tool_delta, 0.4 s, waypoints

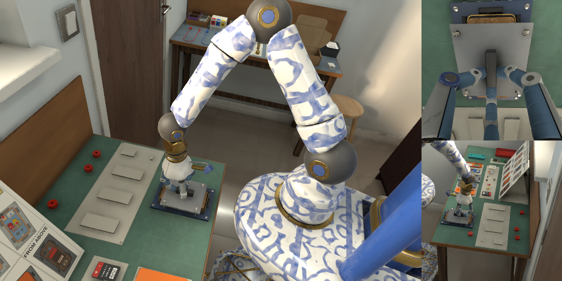R -6 691 531, 13 99 1, -67 9 -74, 18, tips 0 -16 146, 13 7 146, -18 10 145. Base. Camera 737, 9 66 74, 99 -13 0

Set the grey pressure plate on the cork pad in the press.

R500500500500500500509t500493500i506503500m495503501 B500500500
